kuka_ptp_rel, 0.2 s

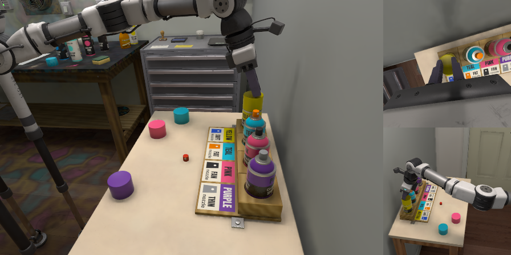R joints -16 102 94 56 86 75 -26, 957 -163 1005, 33 -9 -94, -27 -96 0, 22. Torso joints 628. Camera 766 -722 1248, 3 85 -52, 100 -6 -6

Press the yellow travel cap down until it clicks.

PTP_REL {A1 0.52, A2 -1.15, A3 0.44, A4 -1.11, A5 0.00, A6 -0.21, A7 0.62}
